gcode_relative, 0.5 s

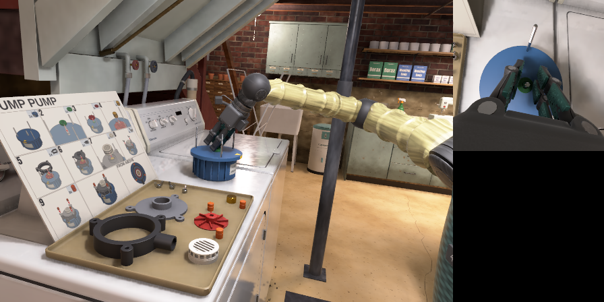R 666 -551 117, 52 -22 -82, -38 -93 0, 28. Camera 539 472 342, 8 -97 -24, -99 -10 7

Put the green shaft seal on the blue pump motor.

G91 G1 X0.0 Y-0.2 Z0.4 A0.0 B0.2 C0.0 S46.4
